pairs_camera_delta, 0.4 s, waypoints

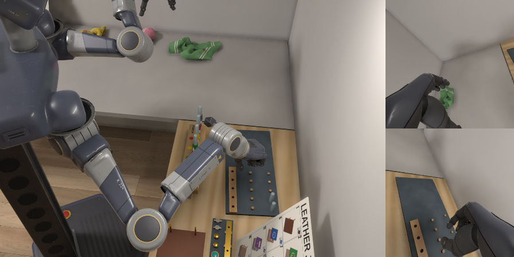R 166 114 1165, -1 70 72, 82 -41 41, 9, tips 15 30 125, 15 64 125, 6 44 74, -10 40 66, -22 39 59. L -126 -423 1324, 0 69 72, -91 29 -28, 96, tips 15 12 123, 21 -106 124, 4 -106 125, -13 -107 122, -28 -104 102. Base. Camera 1041, 0 -69 -72

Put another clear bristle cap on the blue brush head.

R: position x=+92 y=+68 z=-8 rotation rx=+0.1 ry=-0.5 rz=-1.2 grip=+1 thumb thumb_x=+0 thumb_y=+0 thumb_z=-1 index index_x=+0 index_y=+0 index_z=+0 middle middle_x=+0 middle_y=+0 middle_z=+0 ring ring_x=+0 ring_y=+0 ring_z=+0 little little_x=+0 little_y=+0 little_z=+0 | L: position x=+0 y=+0 z=+0 rotation rx=+0.0 ry=+0.0 rz=+0.0 | base forward=+0 left=+0 turn_left=+0.0
